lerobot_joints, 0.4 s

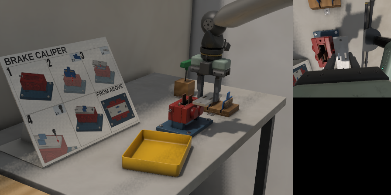R joints 59 18 51 107 -15 63 -93, 472 -129 118, 0 0 -100, -100 -1 0, 41. Torso joints 420. Camera -61 1075 524, 51 -81 -31, -84 -54 4
{"j1.pos": 59.0, "j2.pos": 17.6, "j3.pos": 50.6, "j4.pos": 106.8, "j5.pos": -15.4, "j6.pos": 62.5, "j7.pos": -93.3, "grip.pos": 37, "t1.pos": 419.5}

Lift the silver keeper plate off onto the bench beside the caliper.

{"j1.pos": 60.2, "j2.pos": 18.0, "j3.pos": 47.8, "j4.pos": 121.0, "j5.pos": -18.0, "j6.pos": 48.2, "j7.pos": -92.4, "grip.pos": 28, "t1.pos": 419.6}
